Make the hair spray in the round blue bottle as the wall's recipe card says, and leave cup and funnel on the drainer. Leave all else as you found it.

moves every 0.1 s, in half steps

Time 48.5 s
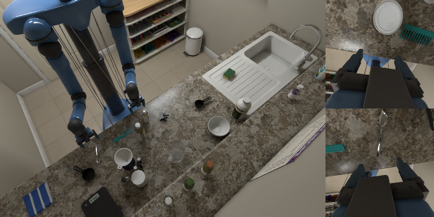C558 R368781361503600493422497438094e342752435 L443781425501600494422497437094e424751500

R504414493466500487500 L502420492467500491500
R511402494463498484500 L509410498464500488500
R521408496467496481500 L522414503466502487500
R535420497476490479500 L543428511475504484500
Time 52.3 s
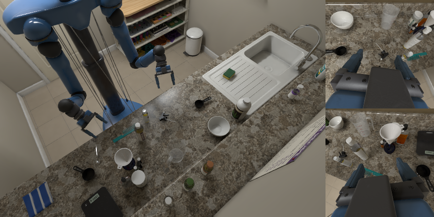C558 R402736363571562467457501410094e341753438 L497736439517563424403498477094e437753515

R535478507487470475500 L486478469471530492500
R526484505490476480500 L488482476476524494500
R515490504493484487500 L494490485485516496500
R506492502 L498494493
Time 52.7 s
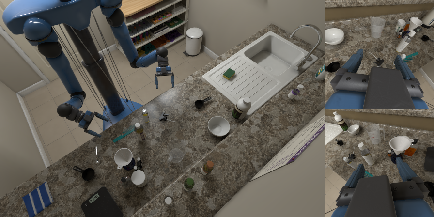C558 R407733364583550476472499404094e340753438 L495733435506550414400500493094e437753516

R502498501500498497500
hold
hold
hold
B500502500
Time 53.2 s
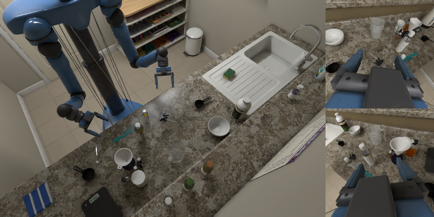C558 R407733364583550476473500404094e340753438 L495733435506550414400500493094e437753516

B500507500
B501512500
B502516500
B502520499
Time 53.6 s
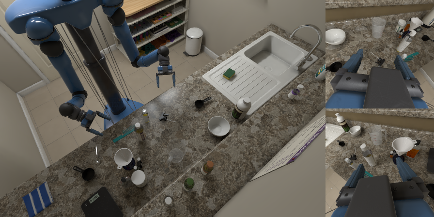C558 R411733366584550476473500404094e344753441 L499733437507550414400500493094e441753519

B501525499
B502530500
B503534500
B503537499
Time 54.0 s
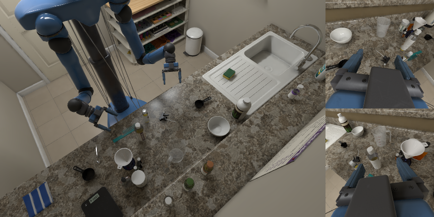C558 R421733374584550476472500404094e355753448 L509733444506550414400500493094e451753526

B503541499
B503545499
B503549499
B503552499
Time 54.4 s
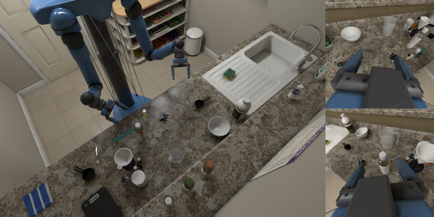C558 R437733385583550476472500404094e370753459 L525733455506550414400500493094e467753537

B504554499
B504556499
B505559499
B505561499
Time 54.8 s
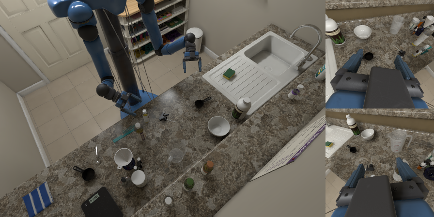C558 R457733399583550476472500404094e391753473 L546733469506550414400500493094e488753551

B505563499
B504564499
B504564498
B505565498
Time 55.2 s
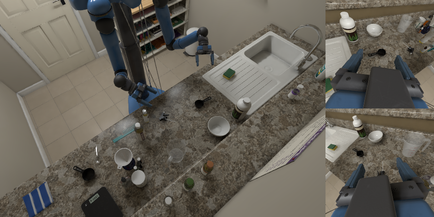C558 R480733414583550475471500404094e414753489 L569733484505550414400500494094e512753566

B505565499
B505565499
B504565499
B504564499
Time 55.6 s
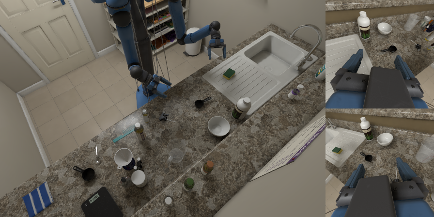C558 R504733430583550475471500404094e438753506 L593733500505550414400500494094e536753582

B505562499
B505561498
B504560498
B504557499
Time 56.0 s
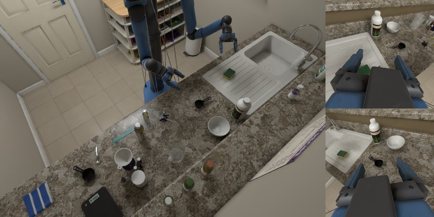C558 R526733446583550474471500404094e460753521 L615733514505550414400500495094e558753597

B504555499
B504552499
B504550499
B503546499
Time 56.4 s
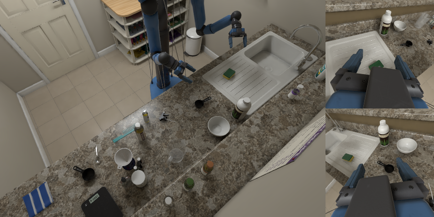C558 R545733458583550474470500404094e480753534 L635733527504550413400500495094e578753610

B503542499
B503538500
B503535500
B502531499
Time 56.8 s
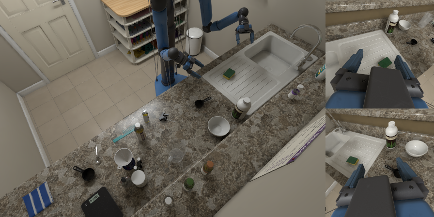C558 R560733468583550474470500405094e494753544 L649733536504550413400500495094e593753619

B502526499
B501522500
B501517500
B501512500
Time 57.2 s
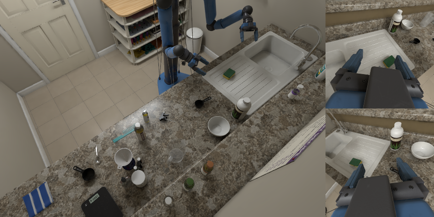C558 R568733474583550474470500405094e502753549 L658733542504550413400500495094e601753625

B501508500
hold
hold
hold
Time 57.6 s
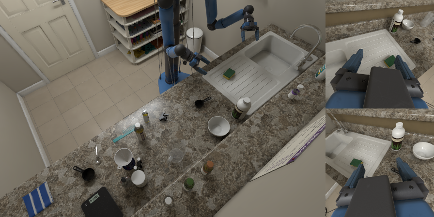C558 R569733474583550474470500405094e504753550 L659733543504550413400500495094e603753626

hold
hold
hold
hold
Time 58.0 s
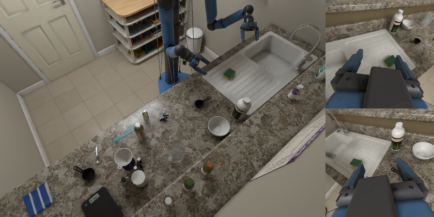C558 R569733474583550474470500405094e504753550 L659733543504550413400500495094e603753626

R500504500 L500504500
R498514499e500514500 L498514499e500514500
R498524499e501528498 L498524499e501528498
R500534500e501538498 L500534500e503538500
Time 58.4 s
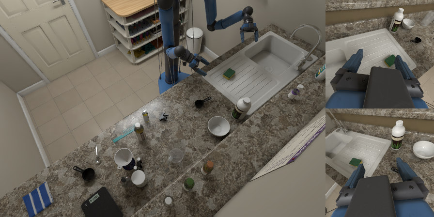C558 R569736474583550474470500405094e504756550 L659736543504550414400500495094e602756626

R502542501e499540502 L502542501e500540500
R502550501e498542506 L502550501e495542504
R500548500e498542506 L500548500e495542504
R499542502e499542502 L499542502e497542500
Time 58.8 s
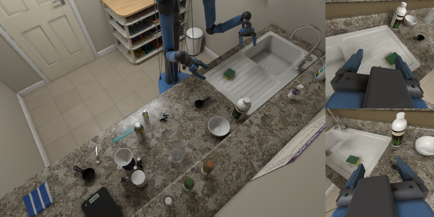C558 R569746474583550474470500405094e504765551 L659746543504550413400500495094e602765626

R499538502e500542500 L499538502e500542500
R500540500e500540500 L500538500e500540500
R500542500e500540500 L500540500e500540500
R500542500e500542500 L500544500e499542502
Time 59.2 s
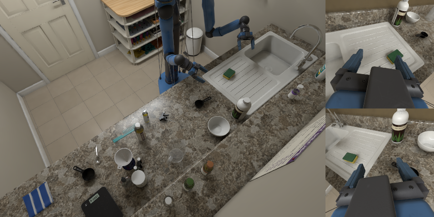C558 R569756474583550474470500405094e504774551 L659755543504550413400500495094e602774626

R500538500e501542498 L500540500e500542500
R500538500e501540498 L500538500e501540498
R500540500e500540500 L500540500e500540500
R500542500e499540502 L500540500e499540502
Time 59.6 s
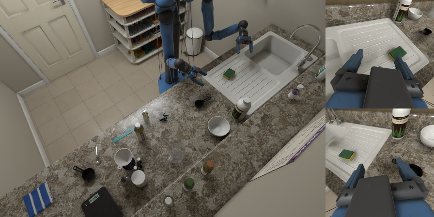C558 R569765474583550474470500405094e504783551 L659765543504550413400500495094e602783626

R499538502e500540500 L500538500e500540500
R499538502e500540500 L499538502e500540500
R500538500e501540498 L499538502e500540500
R500538500e501540498 L500538500e501540498
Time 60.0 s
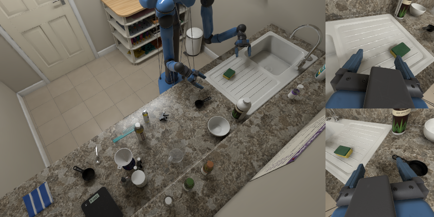C558 R569773474583550474470500405094e504792551 L659773543504550413400500495094e602792626

R500540500e500540500 L500540500e500540500
R500540500e500540500 L500540500e500540500
R500536500e501540498 L500536500e501540498
R500528500e503538492 L500528500e505538496
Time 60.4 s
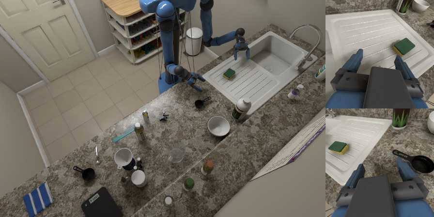C558 R569782474583550474470500405094e504801551 L659782543504550413400500495094e602801626

R500518500e503528492 L500518500e505528496
Re501512496 L500508500e504512498
hold
hold
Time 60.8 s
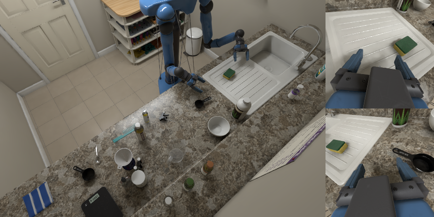C558 R569784474583550474470500405094e504805550 L659784543504550413400500495094e603805626

R499502502
hold
R501500498
R511494488498506499500
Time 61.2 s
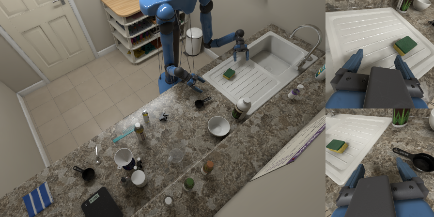C558 R569784474583550474470500405094e504805550 L659785543504550413400500495094e603805626

R524486478500512497500
R544474458499520494500
R561464441499528492500
R570460432497532490500
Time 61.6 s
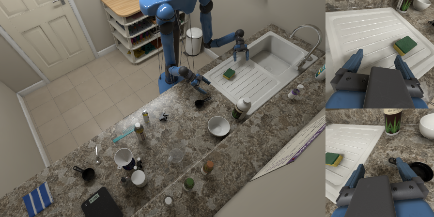C558 R578779465580546462457501410094e509803545 L659784543504550413400500495094e603805626

R574460430497534490500
R574466430495532489500
R574472430491528488500
R574482430487526488500
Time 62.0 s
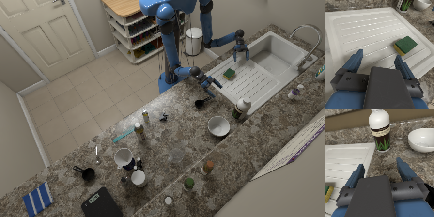C558 R595772450572539443437502422094e519798537 L659785543504550414400500495094e603805626

R577488430483522485500
R577494430482520484500
R573498432483518485500
R556500447485514489500
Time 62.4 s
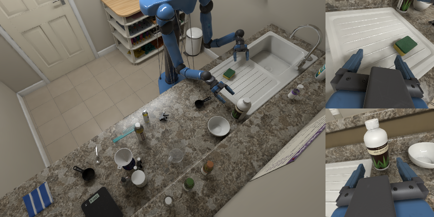C558 R612770434566524429426501432094e529793532 L659785543504550414400500495094e603805626

R538500466489508492500
R519500484494504495500
R505500494
hold
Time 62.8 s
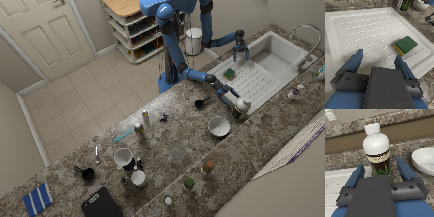C558 R617770430564517425424500435094e532790531 L659785543504550414400500495094e603805626

hold
hold
hold
R506500495
R516500485
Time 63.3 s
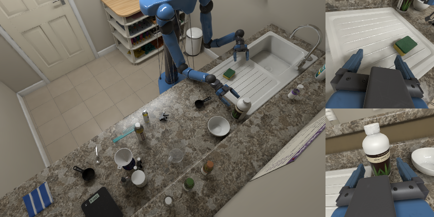C558 R618771429564517425424500435094e533790530 L659785543504550413400500495094e603805626

R529502471
R536504462
R539504457
R539506457
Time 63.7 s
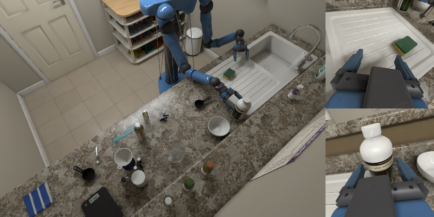C558 R625771421564517425424500435094e538783524 L659785543504550414400500495094e603805626

R533504462
R525502469
R518502479
R509500487
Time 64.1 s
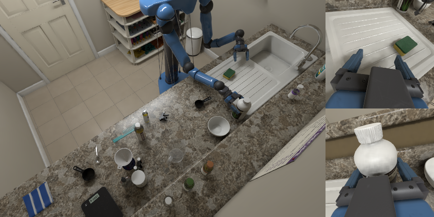C558 R631772414564517425424500435094e543775518 L659785543504550414400500495094e603805626

R504500495
hold
hold
hold
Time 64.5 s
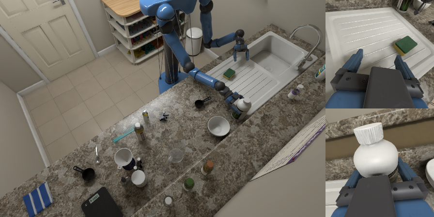C558 R632772413564517425424500435094e543774518 L659785543504550413400500495094e603805626

hold
R500500500500502500494
hold
hold
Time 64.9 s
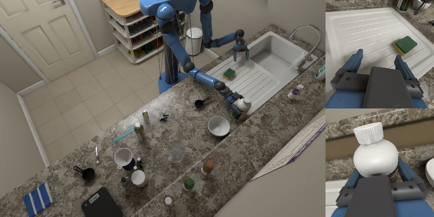C558 R632772413563517424423500436094e544774518 L659785543504550413400500495094e603805626

hold
R498500499500500500494
hold
R498500499500500500494
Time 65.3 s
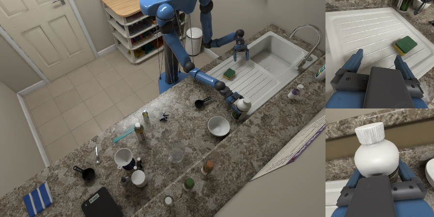C558 R632772413563517424423500436090e544774518 L659785543504550413400500495094e603805626

hold
hold
R500490500 L505486489
R500478500 L515468476
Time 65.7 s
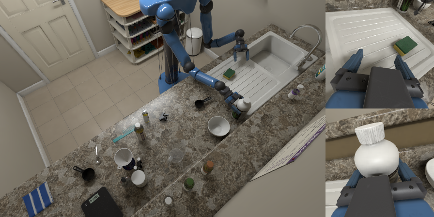C558 R632772413563518424423500436090e544774518 L660784542504550413400500495094e604804625

R501456498 L530446460
R499440502 L541430448
R494430515500498500500 L544420443
R487426528 L544418443
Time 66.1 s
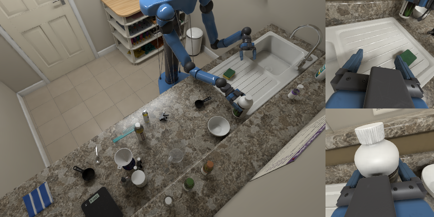C558 R631762414563518425423500436090e544773517 L668770531504550414400500495094e619797613

R480422545498496499500 L544418443
R473420560498494499500 L543418442
R470418565498494499500 L543418442
R470416565498494499500 L541424448
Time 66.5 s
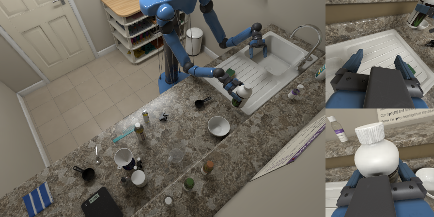C558 R626745425566518427426500433090e543777520 L678752517504550414400500496094e634783600

R470418567500494500500 L532440459
R470418568500494500500 L522460474
R470416567498494499500 L511480488
R471416566498494499500
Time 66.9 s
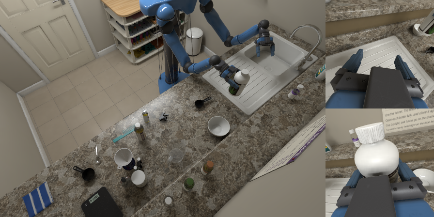C558 R619728440569518430429500430090e543777521 L683743510504550414400500496094e640774593

R471418566498494499500
R472424561500494500500
R478440546500494500500 L499498502
R486458532
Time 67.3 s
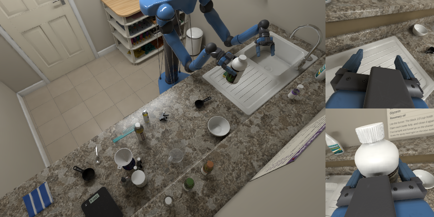C558 R613713452572518433432500427090e546773519 L683743511504550414400500495094e640774593

R494478515
hold
hold
R499498502
